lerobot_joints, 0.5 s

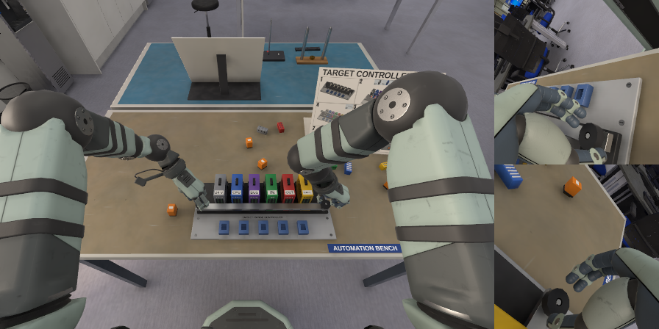R joints 118 1 23 103 57 -19 88, 447 -247 888, -1 5 -100, -10 -99 -5, 36, tips 13 14 105, 20 63 105, 6 64 105, -8 34 52. L joints 113 9 -3 85 -44 -49 -108, 447 155 888, 0 -7 -100, 59 81 -5, 37, tips 14 -15 104, 20 -65 105, 5 -64 106, -8 -35 51. Torso joints 768. Base. Head 0 53. Camera 131 2 1493, 60 0 -80, 0 -100 0
{"right_j1.pos": 118.3, "right_j2.pos": 1.3, "right_j3.pos": 23.1, "right_j4.pos": 103.3, "right_j5.pos": 57.1, "right_j6.pos": -19.0, "right_j7.pos": 88.4, "right_grip.pos": 45, "right_thumb_x.pos": 12.9, "right_thumb_y.pos": 14.5, "right_thumb_z.pos": 104.5, "right_index_x.pos": 20.5, "right_index_y.pos": 62.6, "right_index_z.pos": 104.9, "right_middle_x.pos": 5.7, "right_middle_y.pos": 63.8, "right_middle_z.pos": 105.4, "right_ring_x.pos": -8.4, "right_ring_y.pos": 34.5, "right_ring_z.pos": 51.8, "left_j1.pos": 113.2, "left_j2.pos": 9.4, "left_j3.pos": -3.1, "left_j4.pos": 84.7, "left_j5.pos": -44.0, "left_j6.pos": -48.7, "left_j7.pos": -107.6, "left_grip.pos": 46, "left_thumb_x.pos": 13.7, "left_thumb_y.pos": -15.1, "left_thumb_z.pos": 104.3, "left_index_x.pos": 19.8, "left_index_y.pos": -65.1, "left_index_z.pos": 105.2, "left_middle_x.pos": 5.1, "left_middle_y.pos": -64.1, "left_middle_z.pos": 105.7, "left_ring_x.pos": -8.1, "left_ring_y.pos": -34.6, "left_ring_z.pos": 50.7, "t1.pos": 768.1, "forward.pos": 0.0, "left.pos": 0.0, "turn_left.pos": 0.0, "pan.pos": -0.1, "tilt.pos": 52.6}

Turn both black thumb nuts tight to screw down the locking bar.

{"right_j1.pos": 126.1, "right_j2.pos": 7.8, "right_j3.pos": 12.2, "right_j4.pos": 126.3, "right_j5.pos": 34.2, "right_j6.pos": 29.0, "right_j7.pos": 40.4, "right_grip.pos": 46, "right_thumb_x.pos": 12.2, "right_thumb_y.pos": 14.6, "right_thumb_z.pos": 104.5, "right_index_x.pos": 19.5, "right_index_y.pos": 64.2, "right_index_z.pos": 104.9, "right_middle_x.pos": 5.6, "right_middle_y.pos": 64.4, "right_middle_z.pos": 105.4, "right_ring_x.pos": -8.4, "right_ring_y.pos": 33.7, "right_ring_z.pos": 54.8, "left_j1.pos": 123.0, "left_j2.pos": 21.0, "left_j3.pos": 0.1, "left_j4.pos": 112.6, "left_j5.pos": -28.9, "left_j6.pos": -3.3, "left_j7.pos": -78.9, "left_grip.pos": 47, "left_thumb_x.pos": 13.4, "left_thumb_y.pos": -14.2, "left_thumb_z.pos": 104.3, "left_index_x.pos": 19.8, "left_index_y.pos": -63.9, "left_index_z.pos": 105.2, "left_middle_x.pos": 4.8, "left_middle_y.pos": -63.8, "left_middle_z.pos": 105.7, "left_ring_x.pos": -8.1, "left_ring_y.pos": -33.8, "left_ring_z.pos": 54.6, "t1.pos": 767.6, "forward.pos": 0.0, "left.pos": -0.1, "turn_left.pos": 0.0, "pan.pos": -0.1, "tilt.pos": 52.6}
